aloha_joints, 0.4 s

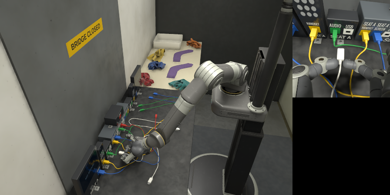R joints -68 61 -21 98 92 -28 67, 611 417 46, 75 -3 -66, 1 -100 5, 9, tips 0 -19 159, 30 110 168, 0 13 160, -30 110 169. Torso joints 869. Camera 225 1206 1047, 24 -78 -58, -96 -27 -3
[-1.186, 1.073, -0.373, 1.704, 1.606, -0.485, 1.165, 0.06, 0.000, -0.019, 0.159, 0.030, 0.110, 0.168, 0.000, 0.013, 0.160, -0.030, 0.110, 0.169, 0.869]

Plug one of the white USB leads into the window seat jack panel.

[-1.142, 1.092, -0.392, 1.678, 1.579, -0.465, 1.170, 0.00, 0.000, -0.001, 0.148, 0.030, 0.106, 0.170, 0.000, -0.012, 0.144, -0.030, 0.114, 0.166, 0.869]
